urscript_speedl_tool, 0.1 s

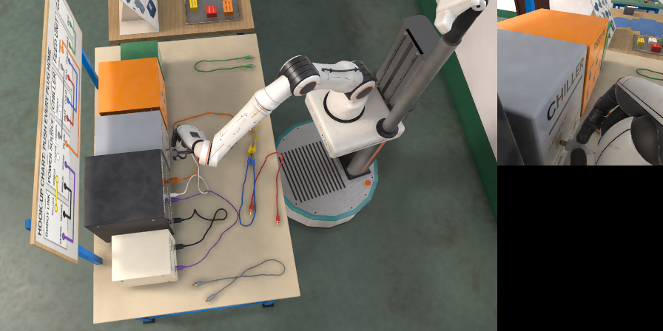R -263 1574 706, -49 87 -8, -15 0 99, 0, tips 25 51 155, 26 80 157, 9 64 88, -15 61 79, -32 60 72. Base. Camera 1683, 2 93 38, 100 -3 0

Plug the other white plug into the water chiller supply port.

speedl(in_tool([0.012, 0.000, 0.005, 0.05, 0.18, -0.07]), a=5)
rq_move(255)
set_thumb([0.000, 0.000, 0.000])
set_index([0.000, 0.000, 0.000])
set_middle([0.000, 0.000, 0.000])
set_ring([0.000, 0.000, 0.000])
set_little([0.000, 0.000, 0.000])
set_base([0.000, 0.000, 0.00])
